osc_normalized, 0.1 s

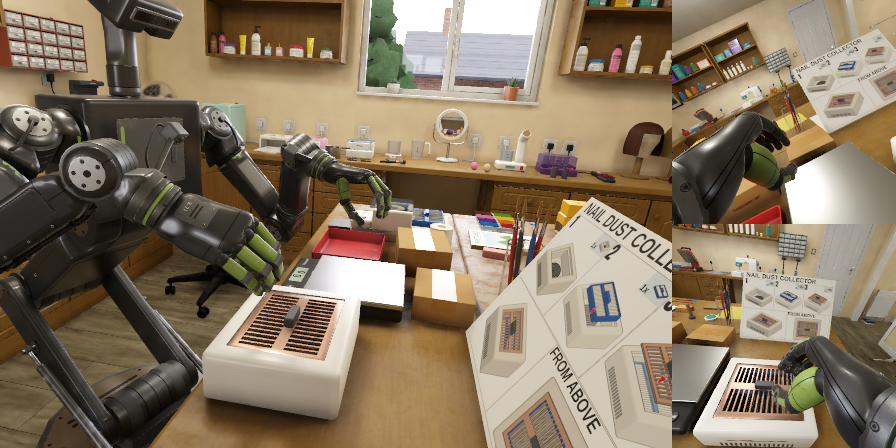R 540 -198 163, 14 55 -82, 98 4 19, 26, tips 16 29 123, 21 68 125, 4 72 125, -12 73 122, -27 75 109. L 544 159 155, 52 -16 -84, -84 -23 -48, 29, tips 16 -26 124, 21 -68 125, 4 -71 125, -12 -73 122, -27 -75 109. Base. Camera 874 -616 394, -44 85 -30, 88 48 6

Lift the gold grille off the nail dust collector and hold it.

[0.015, 0.022, -0.027, -0.086, -0.034, 0.045, 0.24, 0.000, 0.000, 0.000, 0.000, 0.000, 0.000, 0.000, 0.000, 0.000, 0.000, 0.000, 0.000, 0.000, 0.000, 0.000, -0.004, -0.061, -0.002, 0.037, 0.016, -0.011, 0.25, 0.000, 0.000, 0.000, 0.000, 0.000, 0.000, 0.000, 0.000, 0.000, 0.000, 0.000, 0.000, 0.000, 0.000, 0.000, 0.000, 0.000, 0.000]
